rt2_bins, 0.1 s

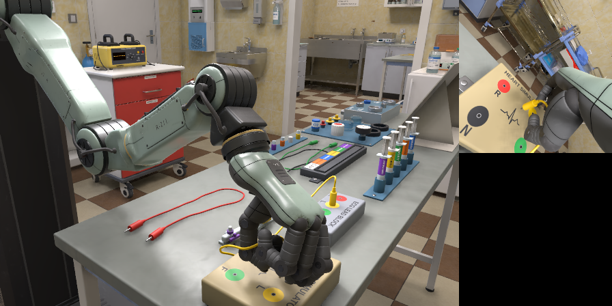R 812 18 57, 2 -28 -96, 100 10 -1, 11, tips 22 35 129, 23 77 130, 8 53 89, -13 48 80. Base. Camera 1053 -318 375, -66 68 -33, 72 70 1

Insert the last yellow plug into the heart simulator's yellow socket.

0 128 127 128 130 128 128 216 128 125 128 128 131 128 128 128 128 128 128 128 128 128 128
